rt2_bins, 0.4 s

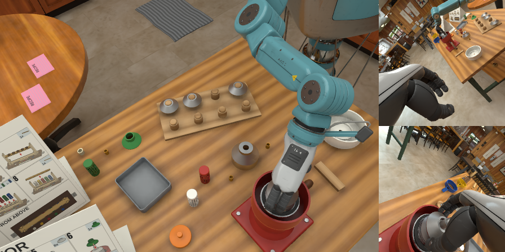R 655 -446 189, 0 0 -100, 68 -73 0, 59, tips 15 10 124, 23 83 126, 7 84 126. L 475 262 336, 0 0 -100, -50 87 0, 28, tips 15 -26 124, 24 -68 125, 6 -68 125. Base. Camera 863 -625 788, -57 2 -82, 17 98 -10

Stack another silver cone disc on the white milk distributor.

0 128 128 116 128 128 128 106 128 128 128 128 128 128 128 128 128 128 128 128 128 128 128 182 128 128 128 128 128 128 128 128 128 128 128 128
